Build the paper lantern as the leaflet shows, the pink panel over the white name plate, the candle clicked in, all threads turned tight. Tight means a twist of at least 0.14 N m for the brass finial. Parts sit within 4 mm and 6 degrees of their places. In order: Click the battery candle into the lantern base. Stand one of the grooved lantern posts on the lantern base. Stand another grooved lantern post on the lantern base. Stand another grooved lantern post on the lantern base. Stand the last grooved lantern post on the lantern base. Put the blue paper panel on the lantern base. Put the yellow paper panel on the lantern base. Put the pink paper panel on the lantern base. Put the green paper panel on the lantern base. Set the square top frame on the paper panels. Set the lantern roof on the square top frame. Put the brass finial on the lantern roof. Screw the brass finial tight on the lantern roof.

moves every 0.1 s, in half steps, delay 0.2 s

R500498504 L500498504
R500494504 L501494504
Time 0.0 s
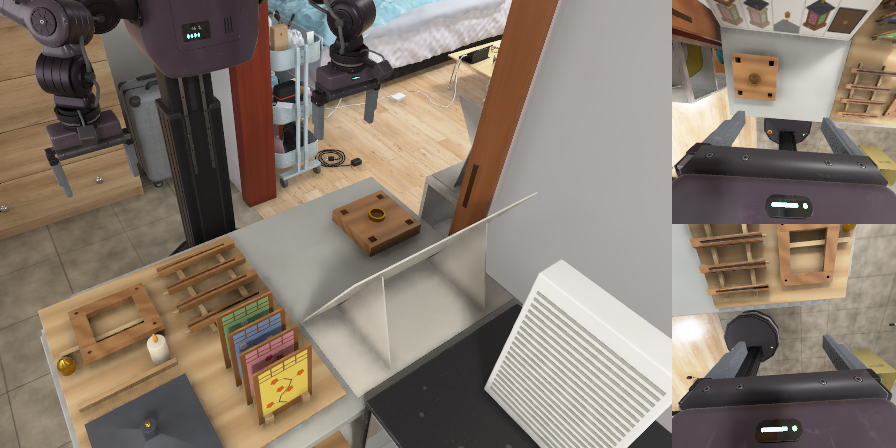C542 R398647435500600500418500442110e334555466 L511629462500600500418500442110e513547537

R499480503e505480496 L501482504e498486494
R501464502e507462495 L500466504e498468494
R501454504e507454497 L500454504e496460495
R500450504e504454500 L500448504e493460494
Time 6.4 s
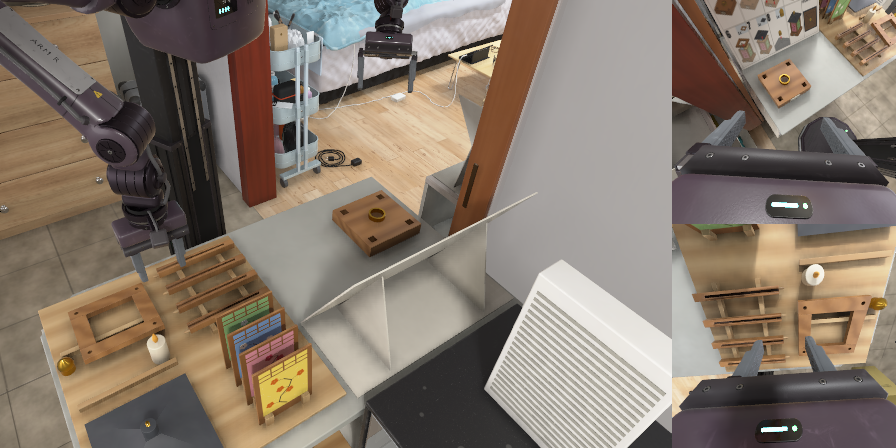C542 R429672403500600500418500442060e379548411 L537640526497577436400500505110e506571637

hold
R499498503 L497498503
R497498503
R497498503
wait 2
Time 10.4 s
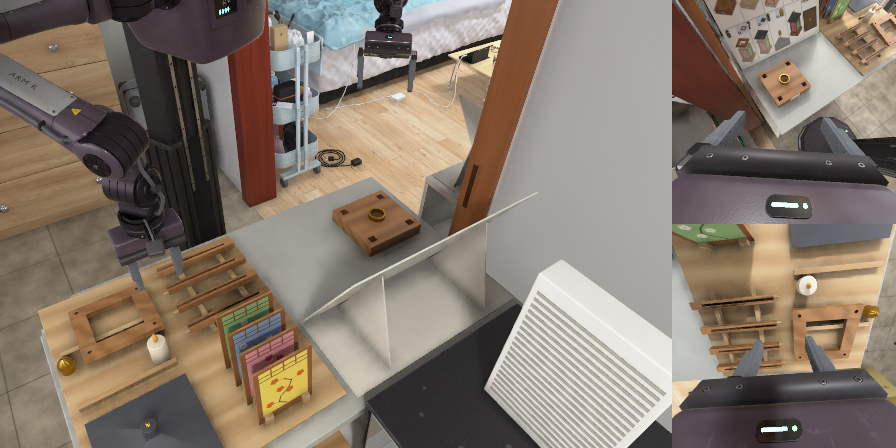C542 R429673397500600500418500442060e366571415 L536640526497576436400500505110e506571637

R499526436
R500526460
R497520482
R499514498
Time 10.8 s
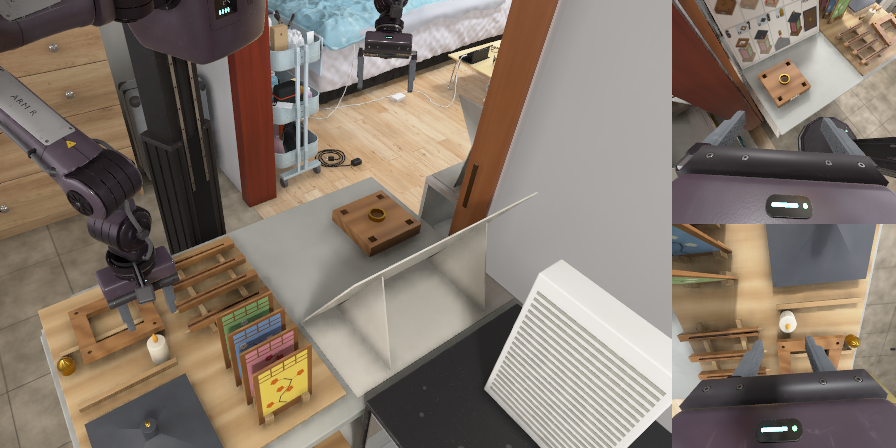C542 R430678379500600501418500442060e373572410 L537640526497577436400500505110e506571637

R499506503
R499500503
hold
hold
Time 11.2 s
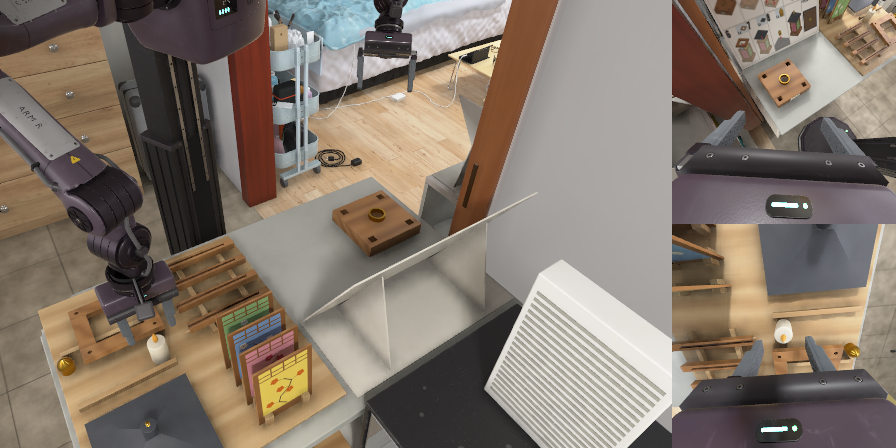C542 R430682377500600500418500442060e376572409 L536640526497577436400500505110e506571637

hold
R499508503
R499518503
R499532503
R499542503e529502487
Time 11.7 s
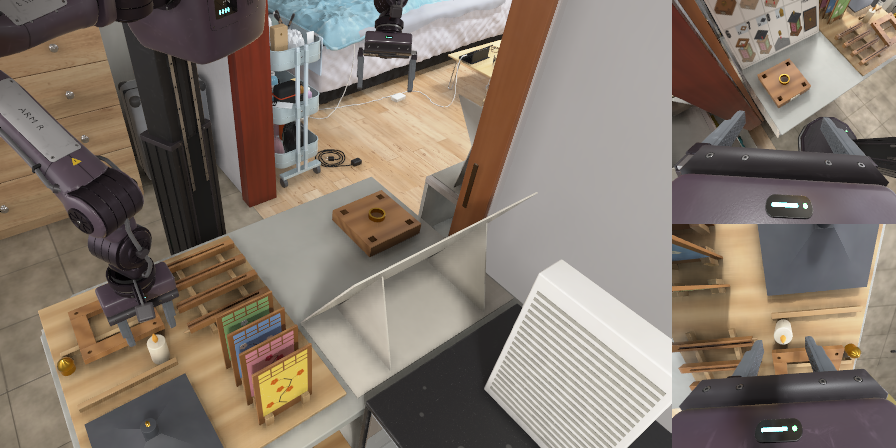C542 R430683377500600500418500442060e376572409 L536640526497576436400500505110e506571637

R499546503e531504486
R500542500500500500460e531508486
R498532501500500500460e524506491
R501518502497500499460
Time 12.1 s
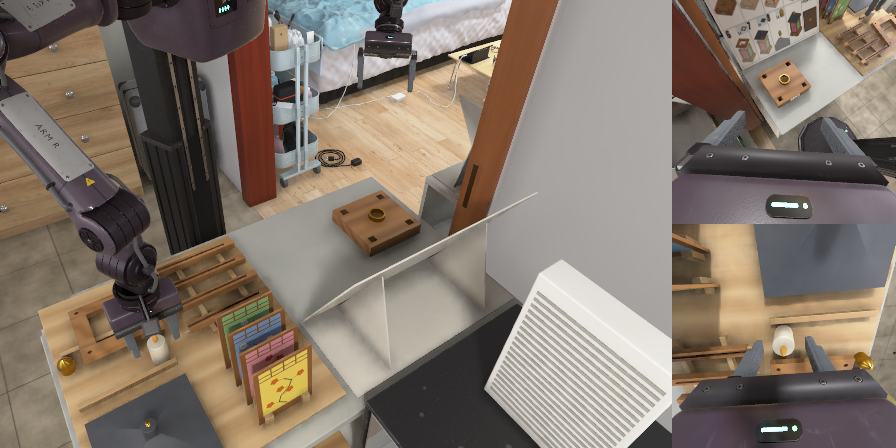C542 R430693377500600500418500442060e382573406 L536640526497577436400500505110e506570637

R499508503
R497500503500500500460
R499498503500500500463
hold
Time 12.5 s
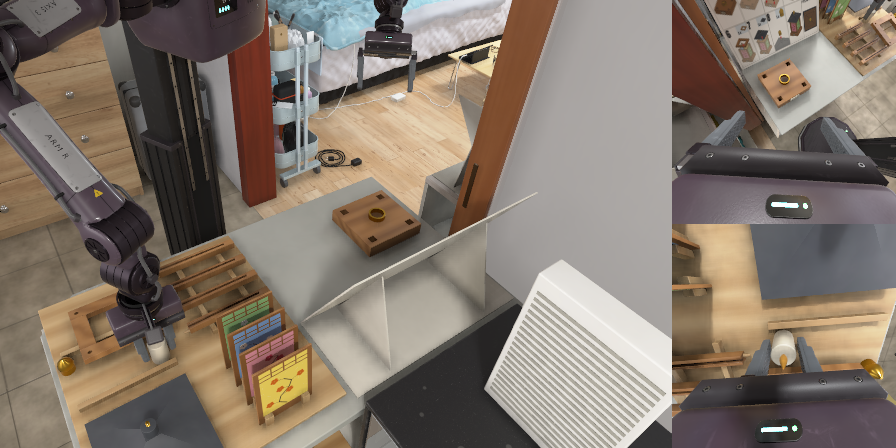C542 R430697376500600500418500442032e385574405 L536640526497576436400500505110e506570637

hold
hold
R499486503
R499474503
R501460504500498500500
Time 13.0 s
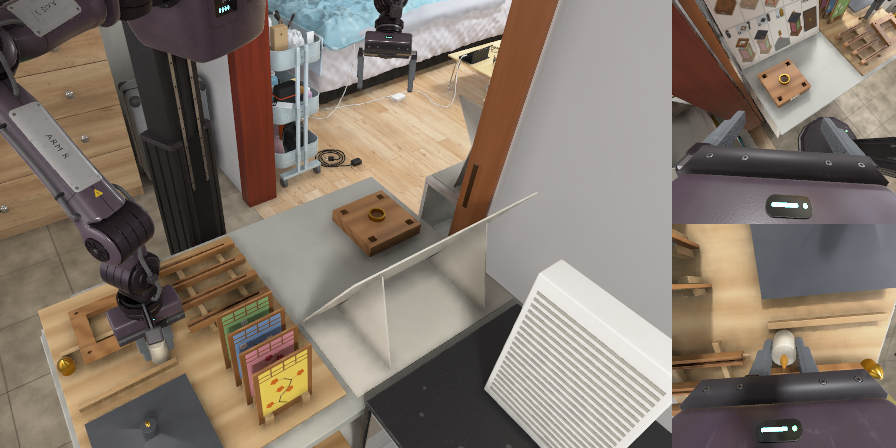C542 R430697377500600500418500442031e385574405 L536640526497576436400500505110e506570637

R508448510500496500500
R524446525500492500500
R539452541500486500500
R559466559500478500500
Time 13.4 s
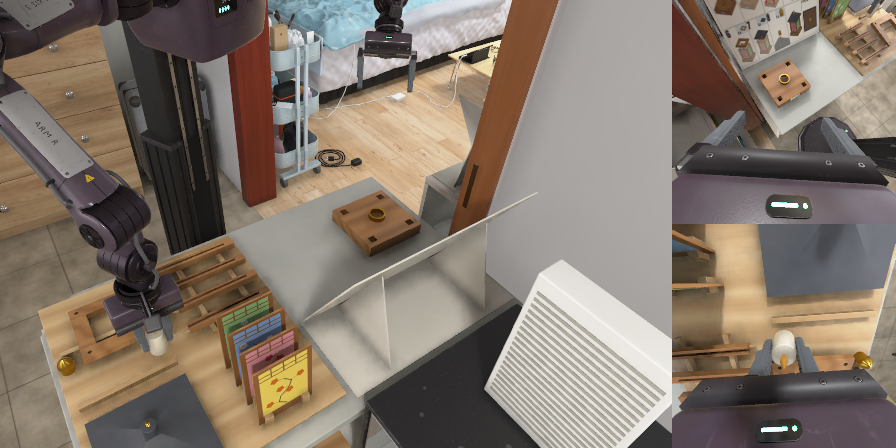C542 R431689377500600500419500441032e380573407 L536640526497577436400500505110e506570637

R576480572500472500500
R586490581501470502500
R588494586501468502500e576502474
R589494588500468500500e585498476
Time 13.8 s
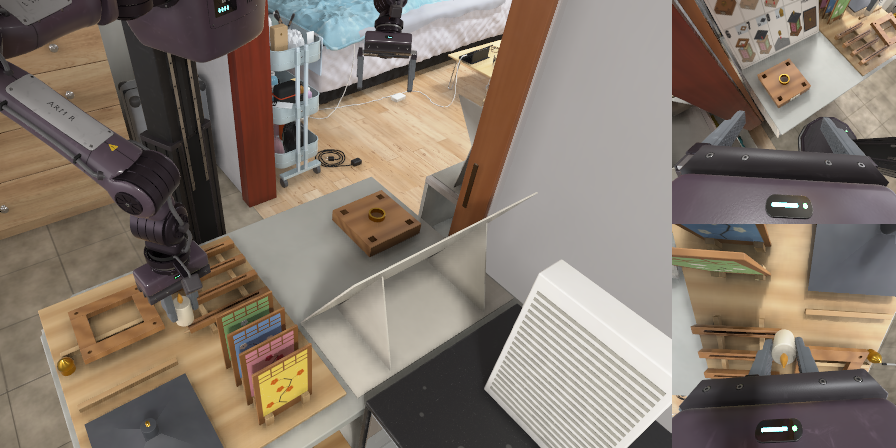C542 R443681389500600499429500429031e383572406 L536640526497576436400500505110e506570637

R588492586499468498500e592500482
R589494588502468499500
R588494586502468499500
R588496586500468500500
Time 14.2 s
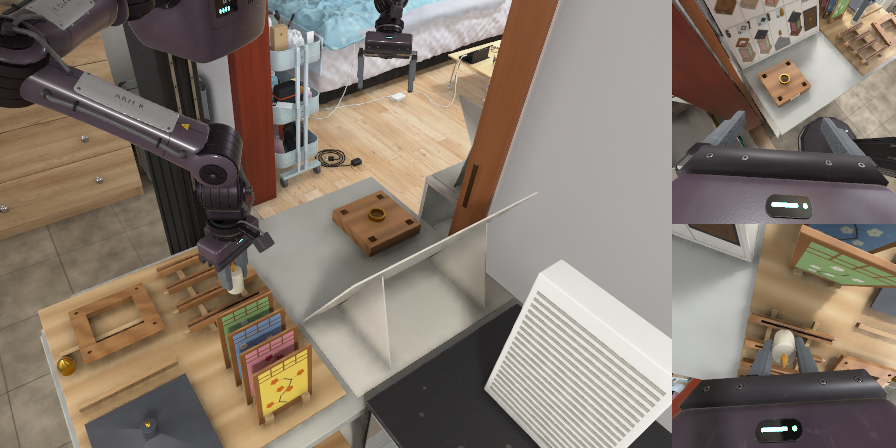C542 R464680408500600499449499414031e401573401 L537640526497577436400500505110e506571637

R590494586500468500500e616506514
R588494586502468499500e615500523
R588494586501466497500
R588494585499466498500
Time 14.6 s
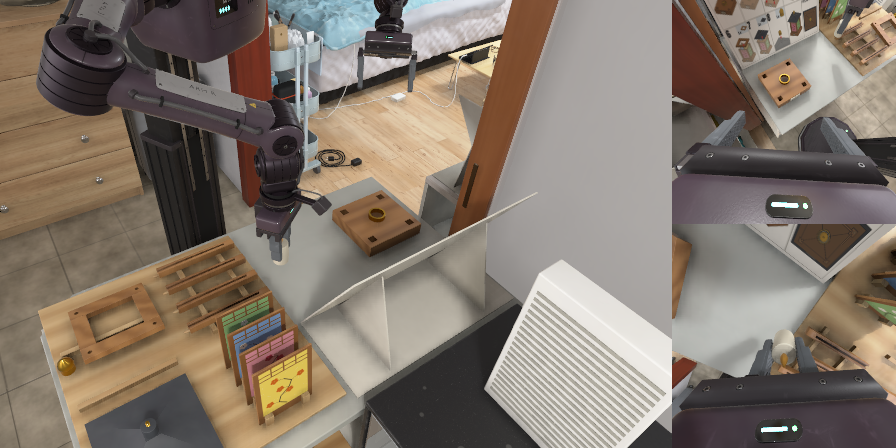C542 R484679427499600499472499404031e425574402 L537640526497576436400500505110e506571637

R588492586500468500500
R588494585500468500500e606504565
R588494585500468500500e595500571
R587494583501468497500e592502581
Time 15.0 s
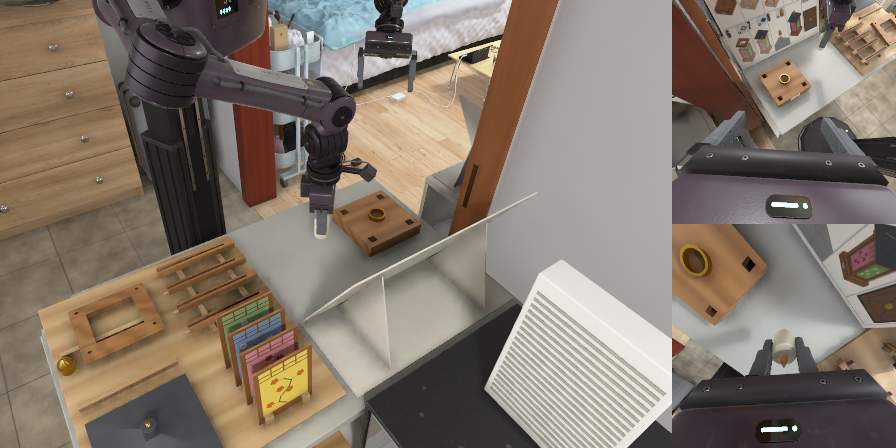C542 R504678446500600500497500400031e449576411 L537640526497576436400500505110e506571637

R584498581501470497500
R571504569499474498500
R555512556499478498500
R539518536499484498500
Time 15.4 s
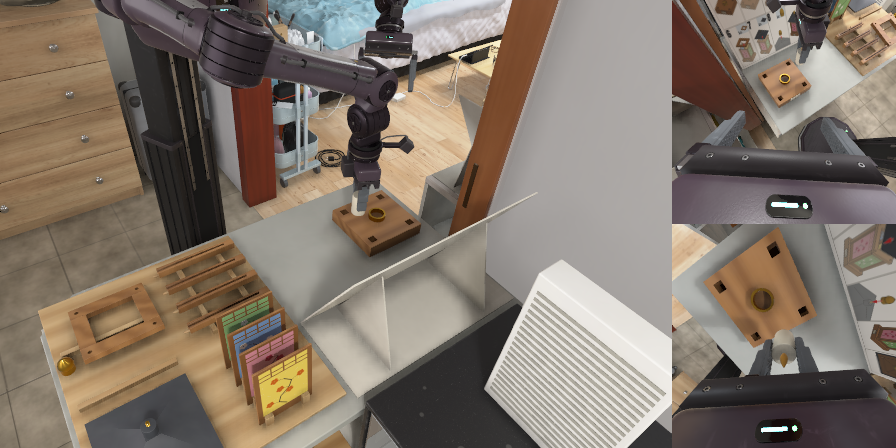C542 R524678465500600500522500402031e469576428 L537640526497576436400500505110e506570637

R520524520502490499500
R507522508
R500514500
R497508499
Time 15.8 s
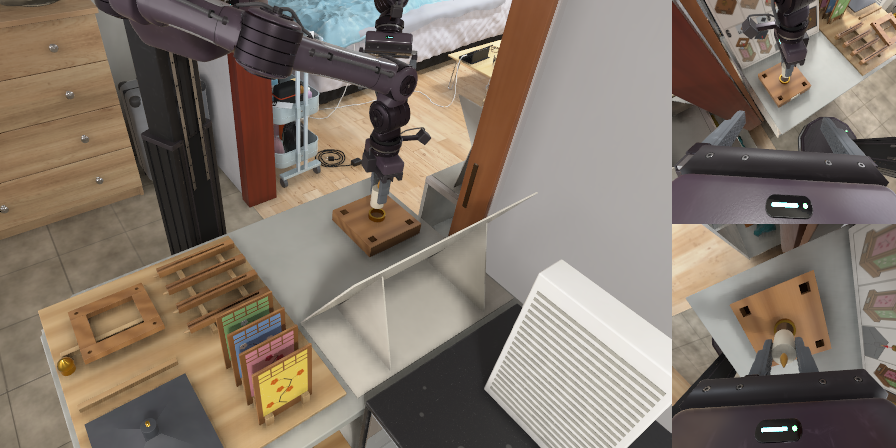C542 R534682474500600500534500406031e477579441 L537640526497576436400500505110e506570637

hold
hold
hold
hold
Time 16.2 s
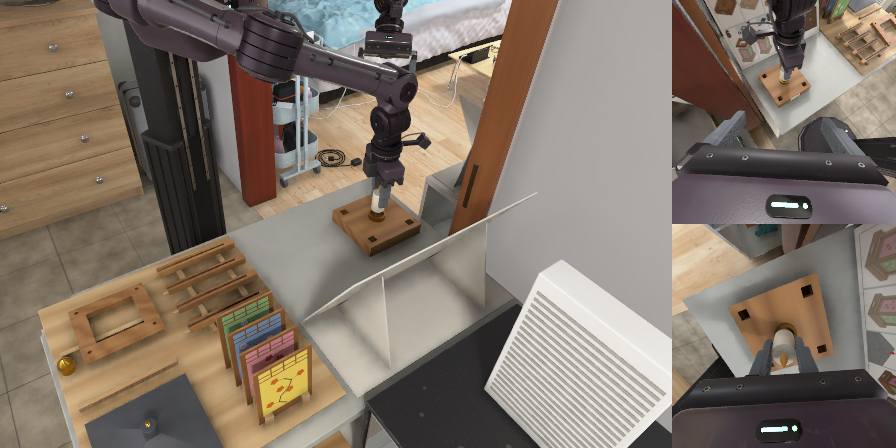C542 R535684474500600500534500406031e477581442 L537640526497576436400500505110e506570637

hold
R495498498
R494498496
hold
hold
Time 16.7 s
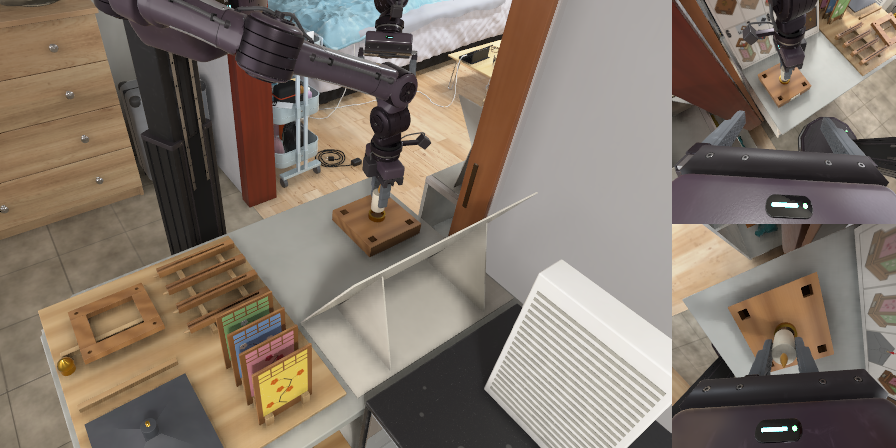C542 R534684474500600500534500406031e477581442 L537640526497576436400500505110e506570637

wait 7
R497502499498500501500
R497506499
R496510500
R497510497
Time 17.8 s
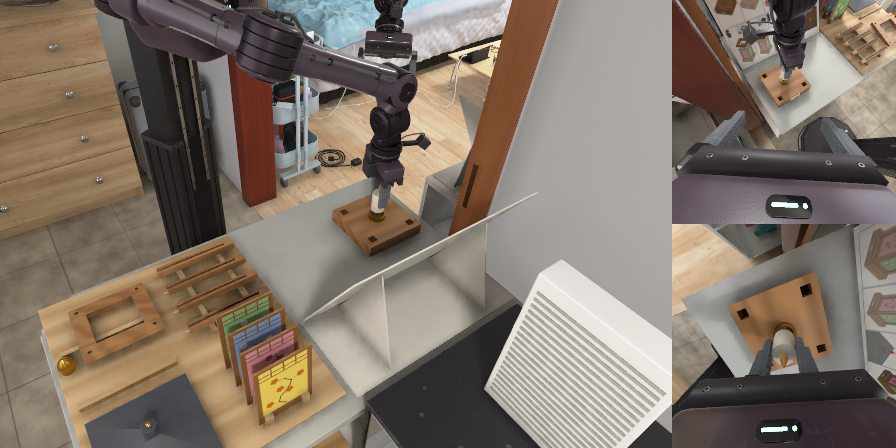C542 R535685474500600500534500406031e477581442 L537640526497576436400500505110e506570637

R497508497
R497508499
R497508499
R496508500
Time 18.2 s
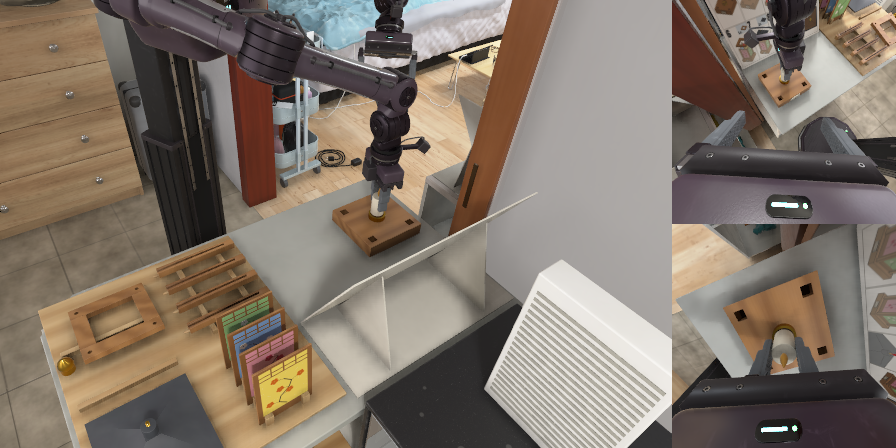C542 R535687474500600500534500406031e477582443 L537640526497576436400500505110e506570637

R496508500
R497508499
R497508499
R496508500
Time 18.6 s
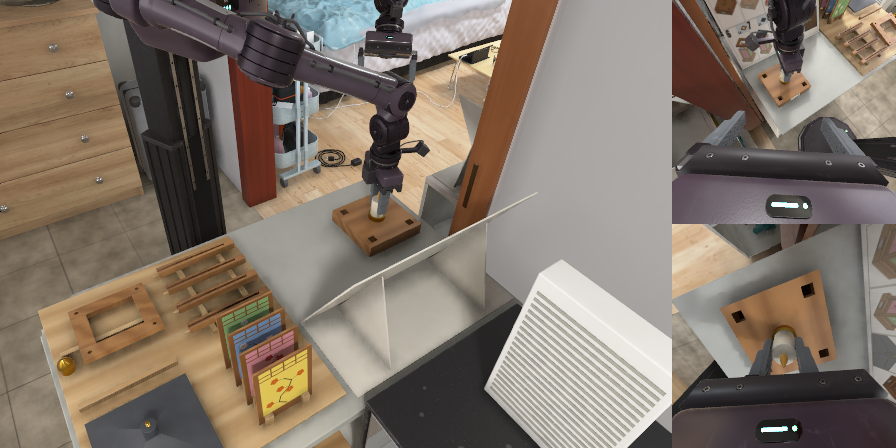C542 R534689474500600500534500406031e477584443 L537640526497576436400500505110e506570637

R496512500
R496516500
R496520500
hold
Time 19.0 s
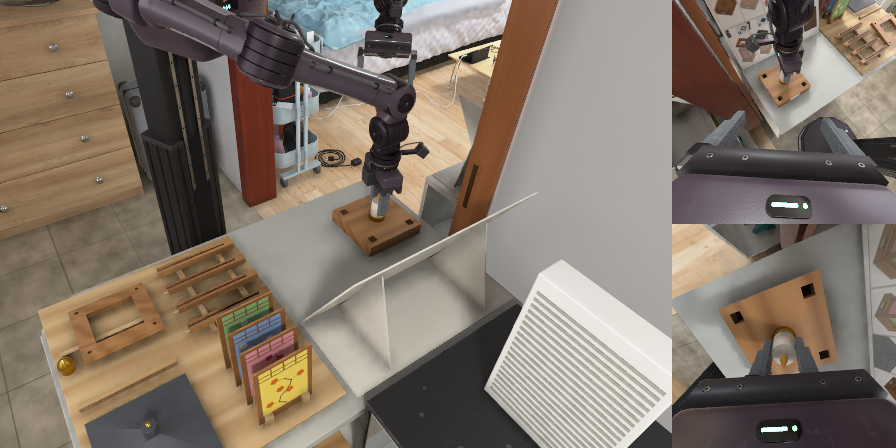C542 R535690474500600499534500406031e477585444 L536640526497576435400501505110e506570637

R496516500
R496512500
R496508500
R496502500
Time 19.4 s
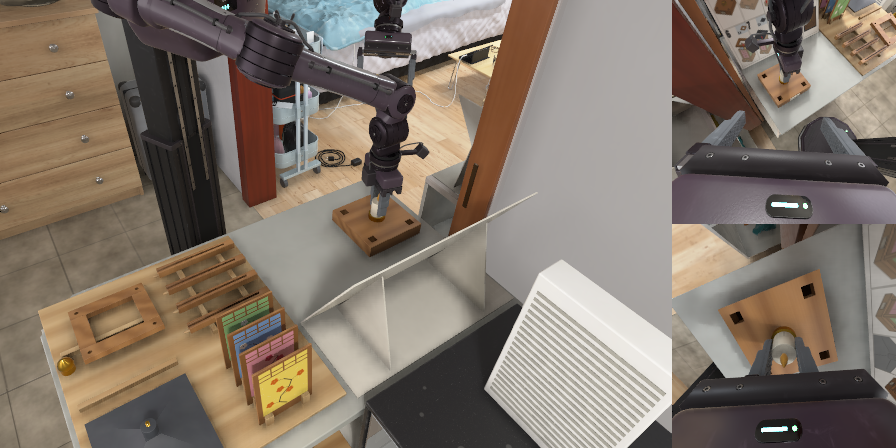C542 R535690474500600500534500406031e477585444 L536640526497576436400501505110e506570637

R496500500
R496496500
hold
hold
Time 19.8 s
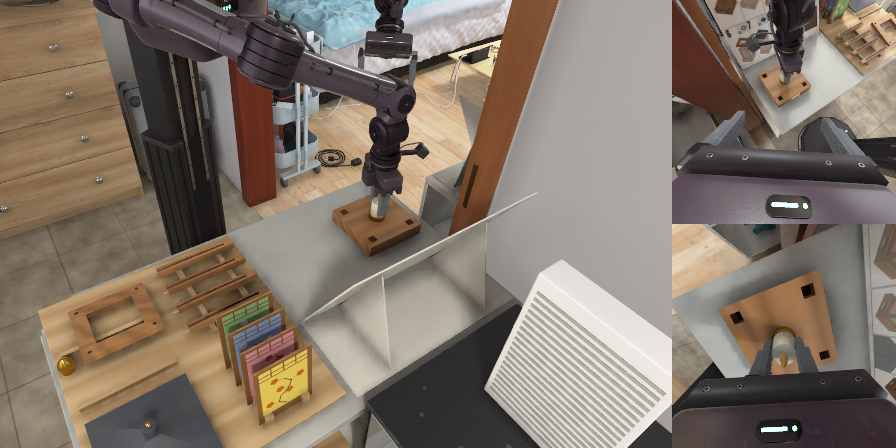C542 R535690474500600500534500406031e477585444 L537640526497576436400500505110e506570637

R496500500e506496511
R496502500500500500523
R496504500
R496506500
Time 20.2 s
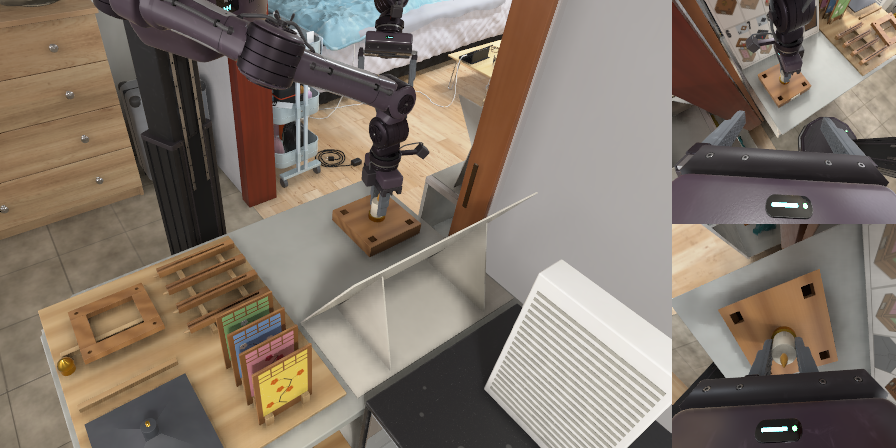C542 R535690474500600500534500406031e477584443 L537640526497576436400500505110e506571637

hold
hold
hold
hold
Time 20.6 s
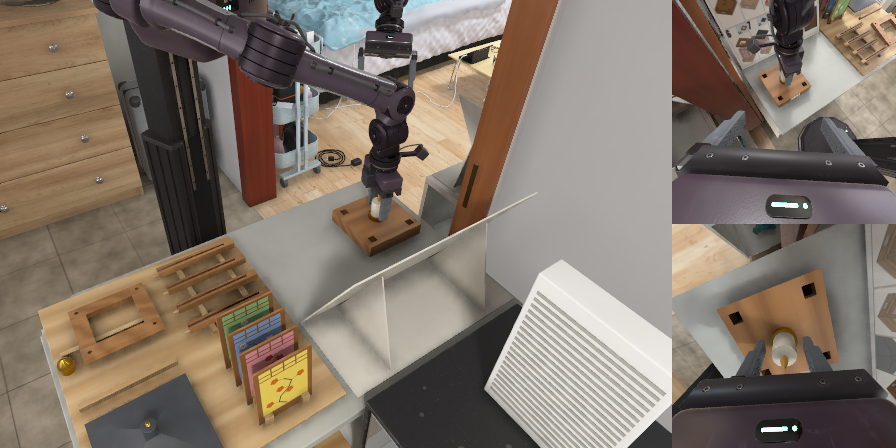C542 R535691474500600500534500406054e477584444 L537640526497576436400500505110e506571637

hold
hold
R497488499
R496476500500498500500
R492464497500494500500
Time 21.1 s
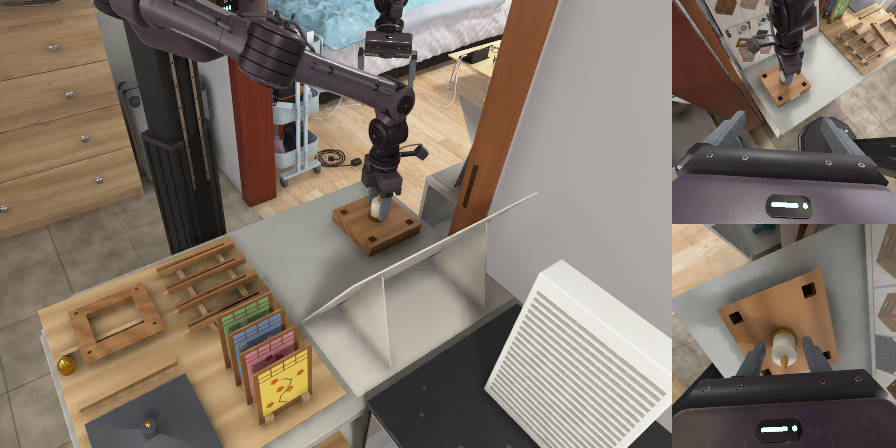C542 R534691474500600500534500406054e477584444 L537640526497576436400500505110e506571637

R485456493499488498486
R471454485501474497500
R457458478503460497500
R444472470502446495500e466456444
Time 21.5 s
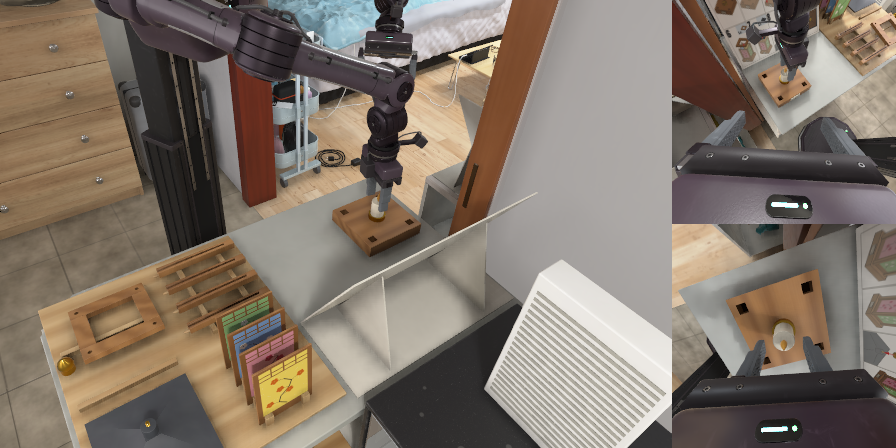C542 R532683473501600500541499409054e476580440 L537640526497576436400500505110e506571637

R433484463502434493500e458458441
R428488461502428493500
R426490462501426491500
R426492462499426492500
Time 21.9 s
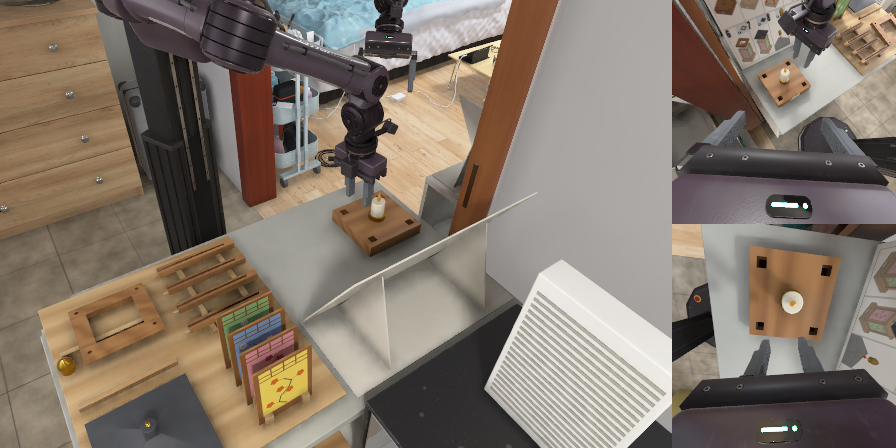C542 R522678467504600502572498431040e468570427 L537640526497576436400500505110e506571637

R426492462498426490500e431484447
R426492462498424490500e423498448
R425492460496424491500e413508450
R428494461496426489500e403518453
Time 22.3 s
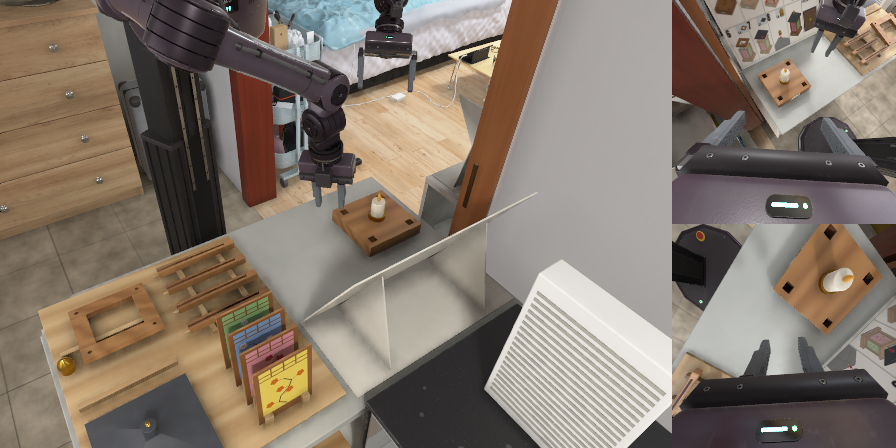C542 R504675458510599506599491488040e454564414 L537640526497576436400500505110e506571637

R426496462495426487500e390526458
R425500460493426488500e390518469
R426504462492426486500e388516480 Le507496495
R428506463492426484500e379522490 Le506496493
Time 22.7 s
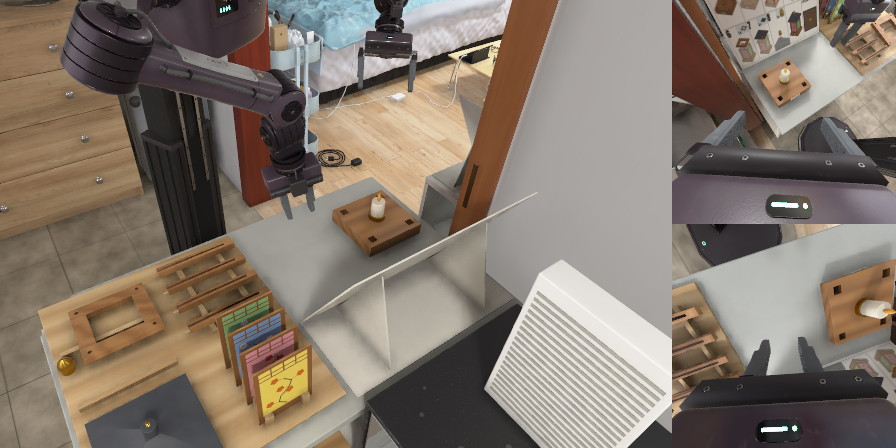C542 R490674450514599509591484538040e431568403 L537640526497576436400500505110e506571637

R426510462491426486500e380520500
R426510462488426485500e381516513
R428510463487426483500
R428510461487426483500
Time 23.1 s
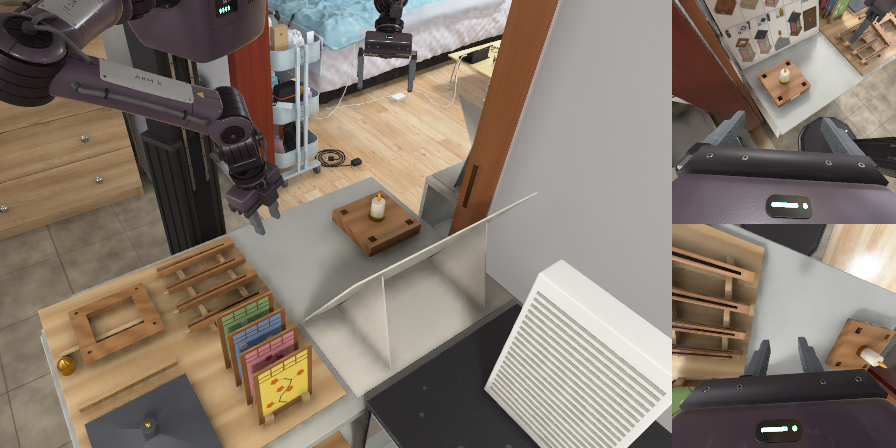C542 R472676440520597512548480585040e404571401 L536640526497576436400500505110e506571637

R426510462487426483500
R426510462485426482500
R429512465485428482500
R439516469487436483500
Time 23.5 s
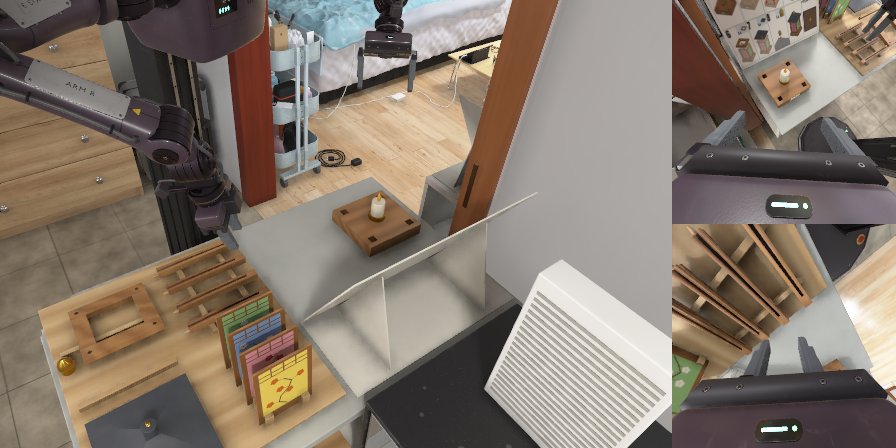C542 R456678432525596515493486599040e378573408 L536640526497576436400500505110e506571637

R452520475488446485500
R466522483490462491500
R480524493493476494500
R493520498497486497500
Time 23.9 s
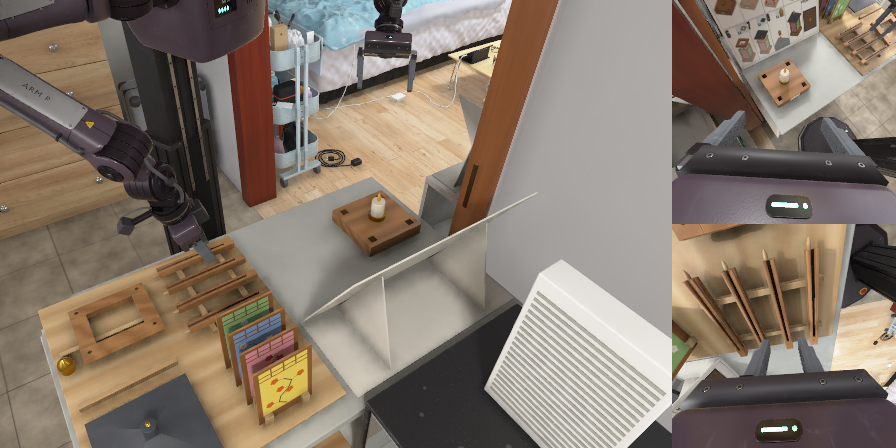C542 R444682426529594517453498588040e365571416 L536640526497576436400500505110e506571637

R499514503
R501506504
hold
hold
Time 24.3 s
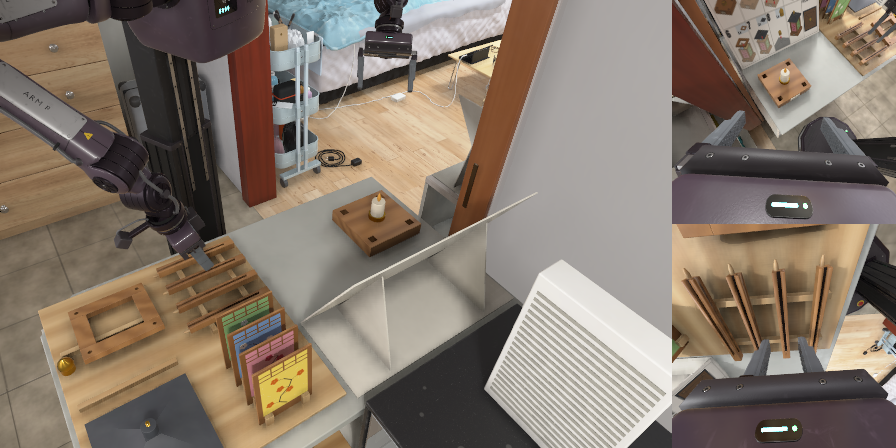C542 R442687425529594518442502582040e366571415 L537640526497577436400500505110e506571637

hold
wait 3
R501500502
R501500504
hold
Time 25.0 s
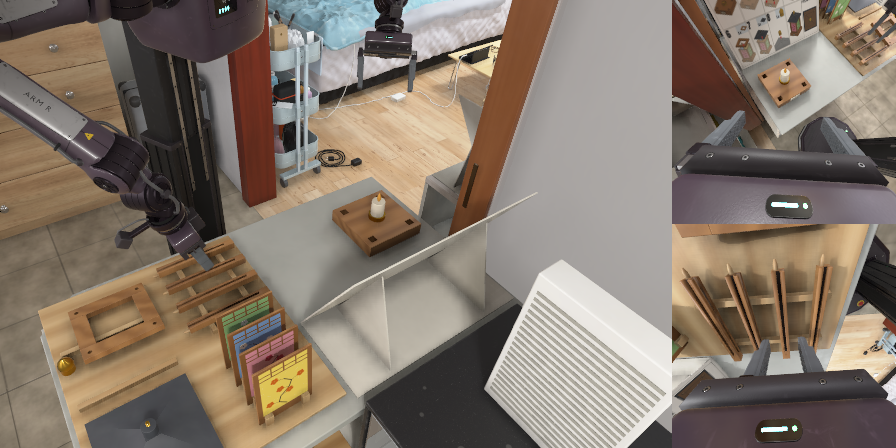C542 R442687425529594518442502582040e366571415 L537640526497576436400500505110e506571637

hold
hold
R501506502
R504516505
R509528507
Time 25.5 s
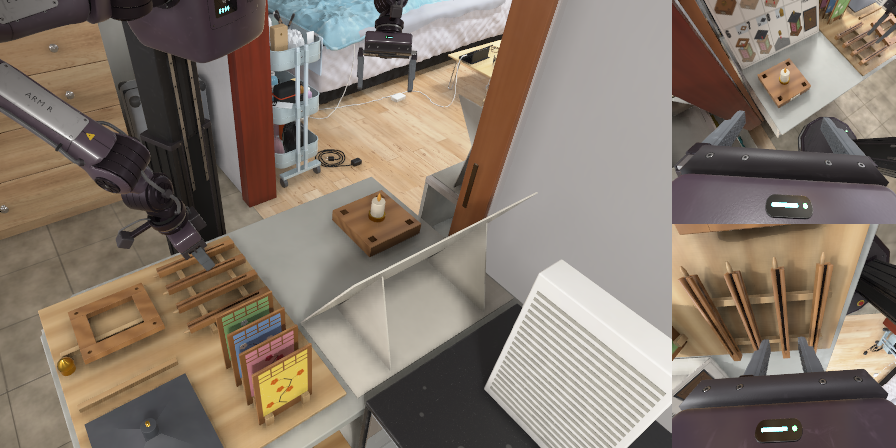C542 R443687425529594518442502582040e367571415 L536640526497576436400500505110e506571637

R512538510
R513542512
R512538510499500498460
R507528508
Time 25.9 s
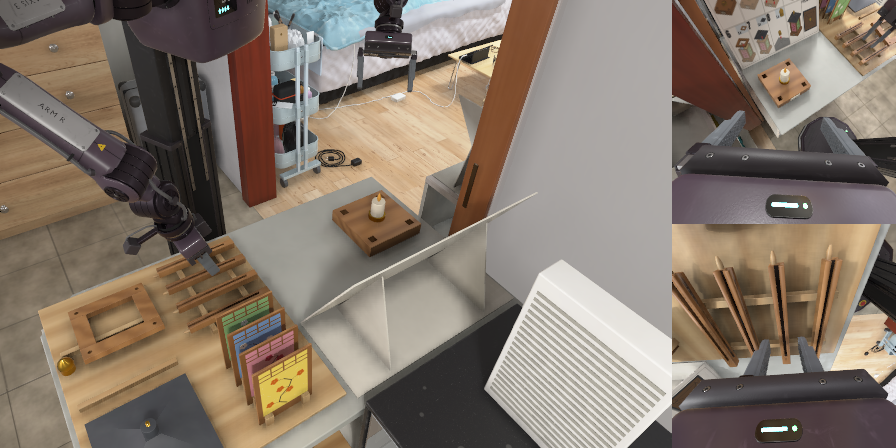C542 R445693426529594518442502582040e373572410 L536640526497576436400500505110e506571637

R504516505
R501506502
hold
hold
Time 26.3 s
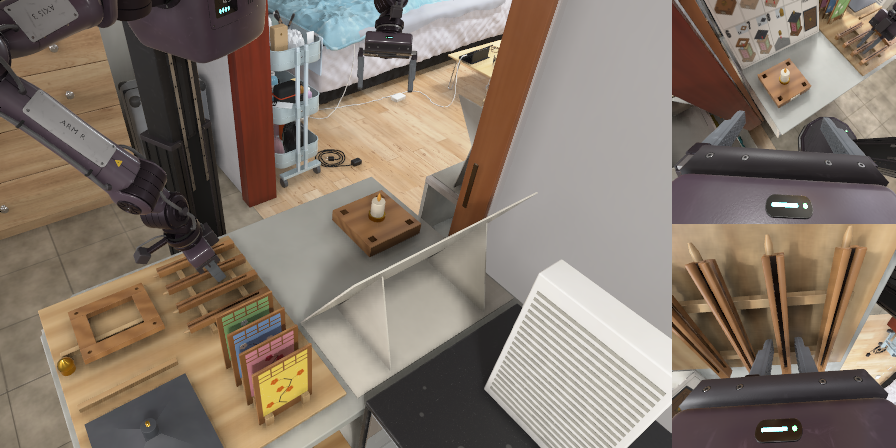C542 R447700428529594518442502582023e381575407 L537640526497577436400500505110e506571637

hold
hold
R499490503 L490498491504502499460
R501478504503502501500 L483496477507504497460
R507468506507510502500 L471492457513506495460e558468457
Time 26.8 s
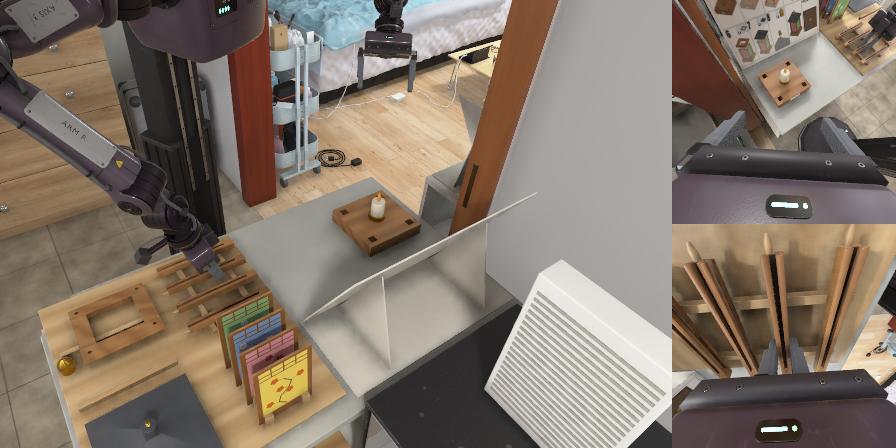C542 R447700428529594518442502582015e381575407 L536640526497577436400500505110e506571637

R512462508513518501500 L460488440519510493500e578456430
R519462516520530503500 L448486425524514491460
R529466521528540506500 L447484415525514488460
R534472528536548510500 L443484410526514490463
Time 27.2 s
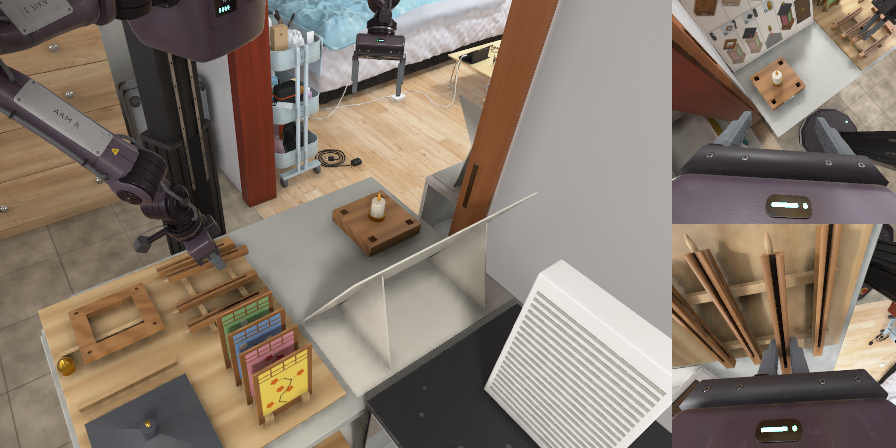C542 R449692429530593522451495587015e377573409 L529638515497584446401504512085e518564627

R539476530540552510500 L440482409527516492500
R542478533544554513500 L438480410529518491500
R543478535545556517500 L438480410529518493500e500442312
R541478536546556521500 L438480408528518494500e475452319
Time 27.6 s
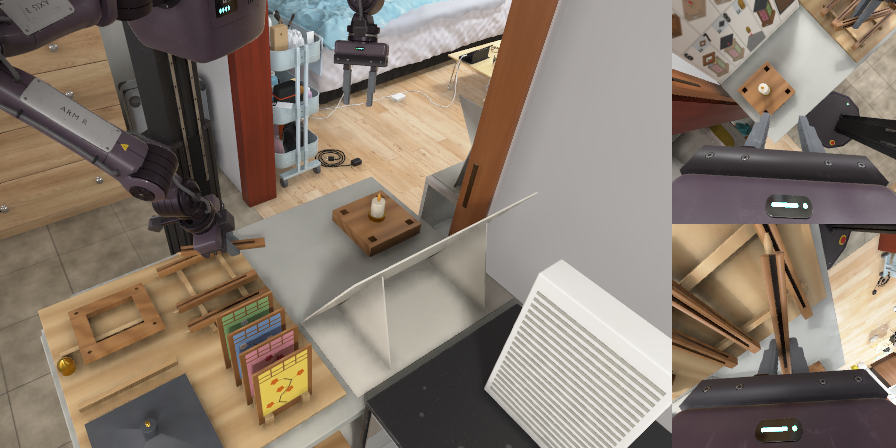C542 R458687435534587535488467594015e379573408 L517634495498594465403507524041e535549593

R543478535547554523500 L438480410528518494500e455466329
R544476537548552525500 L439486418526518496500e441478349
R546476536549550527500 L447494428523516498500
R544476537550546530500 L461500446516512498500
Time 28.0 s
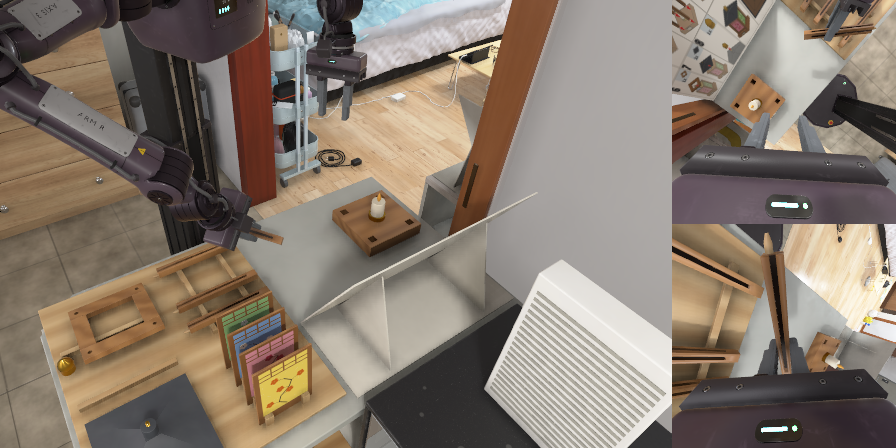C542 R467682442538577550532438571015e385575405 L504630474499599487408504538041e531538554

R545476534549544533500 L474506465512508498500
R543476535549542535500 L487512482506506500500
R543476535550542537500 L494512496502502499500
R543476535552538540500 L499508503
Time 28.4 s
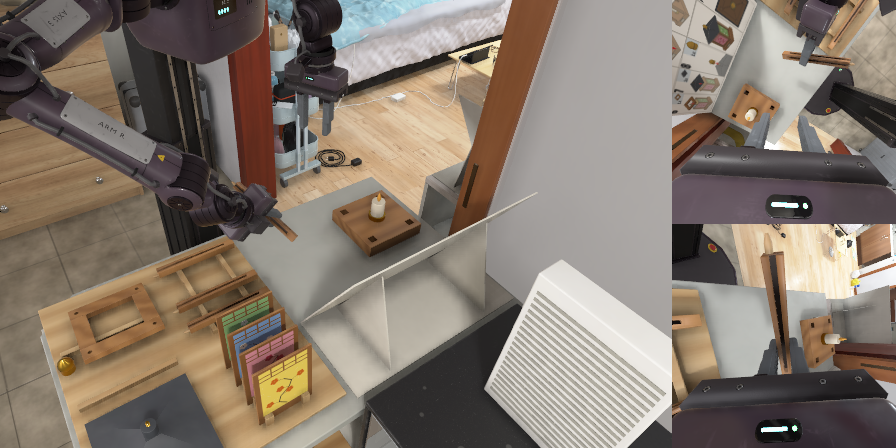C542 R478677450542565564566430528015e392578403 L496631462500600500411500546041e519537532

R543476535552536542500
R542476533550532543500
R542476531551530545500
R537478529546526542500
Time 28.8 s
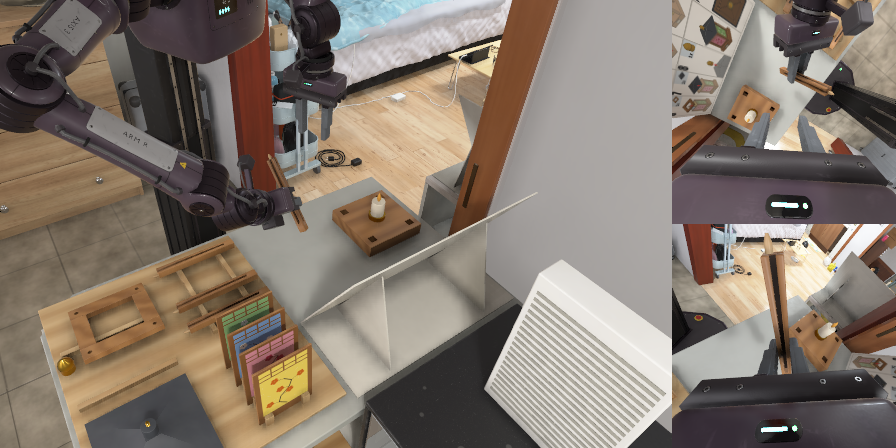C542 R487672457543550575587454481015e399582402 L496633462500600500411500546041e517538529

R531482527539520536500
R522486519530514527500
R516488513519508516500
R507494508510504509500
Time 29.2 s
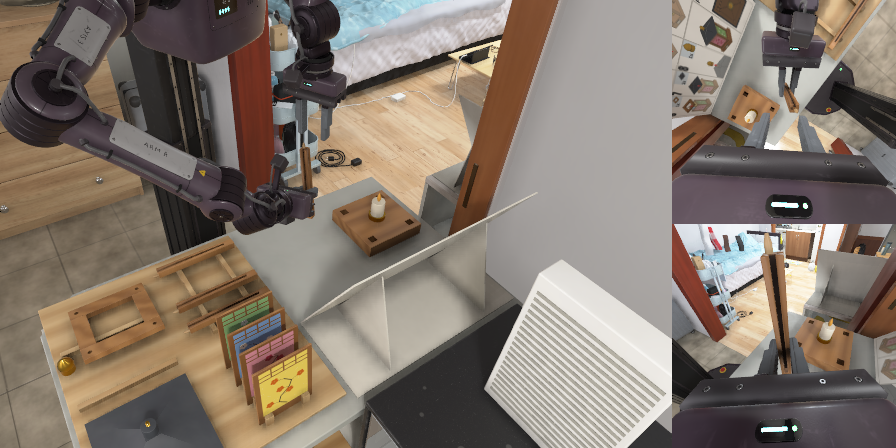C542 R495668463544537582590492456015e405588403 L496633461500600500411500546041e517538529

R502498506503502503500
hold
hold
hold
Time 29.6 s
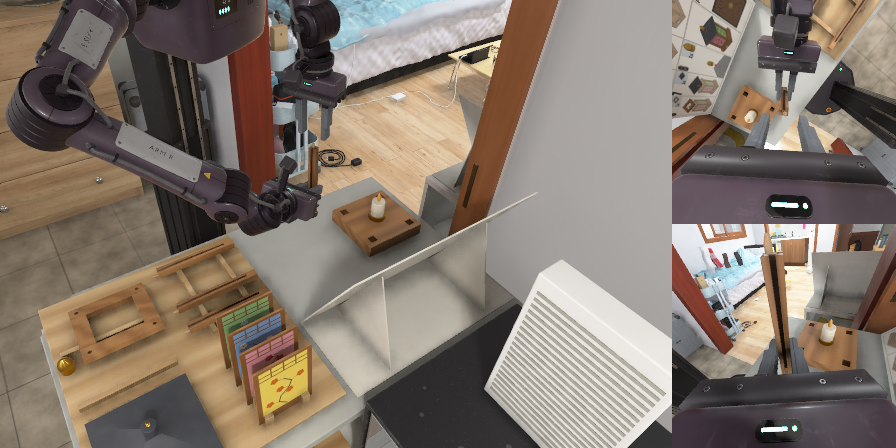C542 R497667464544534583588500453015e406590403 L496633461500600500411500546041e517538529

hold
hold
L500498504
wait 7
L500508504
L500518504
L499532503
L499542503
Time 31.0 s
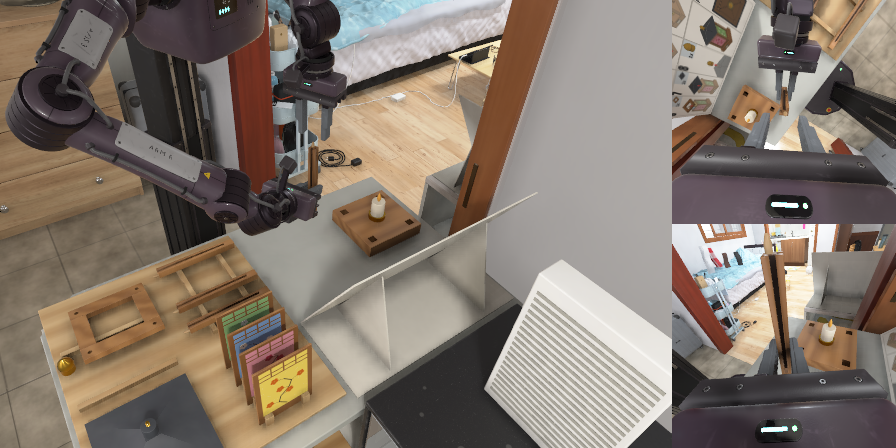C542 R497667464544534583588500453015e406590403 L496633462500600500411500546041e518539529

L497544503
L499540503498500501460
R498498505 L499530503e499514492
L500518504
